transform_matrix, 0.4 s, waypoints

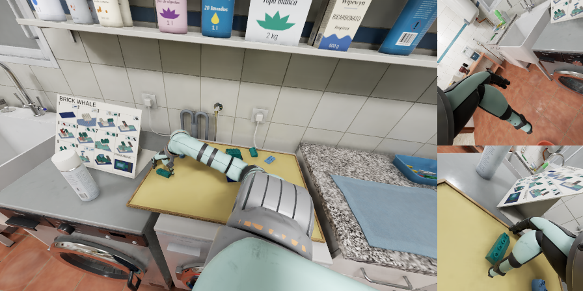R 462 -453 893, 0 0 -100, 100 3 0, 81, tips 13 -9 103, 20 85 106, 5 88 105. L 540 148 1095, 0 0 -100, -100 0 0, 81, tips 13 10 103, 18 -89 104, 3 -90 105. Base. Head -66 36. Camera 70 -81 1431, 28 -74 -61, -91 -41 7
right matrix: -0.035 0.999 -0.001 0.462 0.999 0.035 0.000 -0.453 0.000 -0.001 -1.000 0.893; gripper: 0.081; thumb: 0.013 -0.009 0.103; index: 0.020 0.085 0.106; middle: 0.005 0.088 0.105
left matrix: 0.000 -1.000 -0.002 0.540 -1.000 0.000 0.001 0.148 -0.001 0.002 -1.000 1.095; gripper: 0.081; thumb: 0.013 0.010 0.103; index: 0.018 -0.089 0.104; middle: 0.003 -0.090 0.105
base: 0.000 0.000 0.000
head: -1.150 0.629

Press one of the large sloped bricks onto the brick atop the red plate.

right matrix: -0.033 0.999 0.001 0.461 0.999 0.033 0.003 -0.453 0.003 0.001 -1.000 0.872; gripper: 0.065; thumb: 0.012 0.003 0.104; index: 0.020 0.080 0.105; middle: 0.005 0.079 0.105
left matrix: 0.000 -1.000 -0.003 0.541 -1.000 0.000 0.000 0.148 0.000 0.003 -1.000 1.095
